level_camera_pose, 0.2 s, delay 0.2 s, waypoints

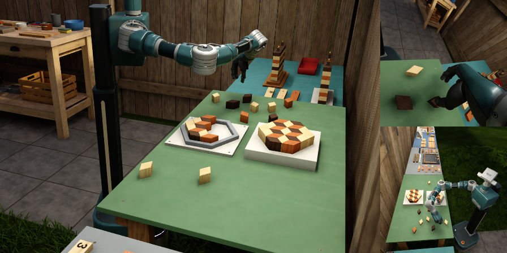R 238 527 1727, 0 100 0, -40 0 92, 48, tips 15 15 125, 23 78 126, 6 79 125, -10 40 66, -22 39 60. Base. Camera 650, 1 41 91, 100 -1 0
R559632682500600500460500592048t500500500i500500500m500500500r500500500l500500500 B500500500

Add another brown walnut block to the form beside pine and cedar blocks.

R553643667500600500440500580049l500501500
